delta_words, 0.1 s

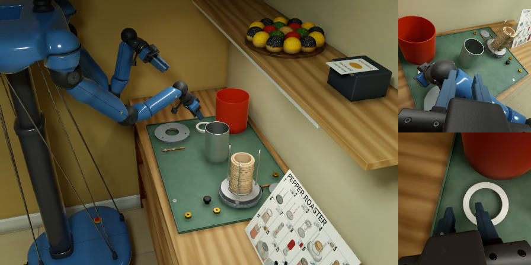R 7 1085 1811, 39 87 31, 61 0 -79, 36. L -153 782 1734, 75 54 -38, -37 -13 -92, 28. Base. Camera 1156, 1 55 84, 100 -1 0

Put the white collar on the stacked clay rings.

R right 2 down 3 away 1 L right 0 B500500500
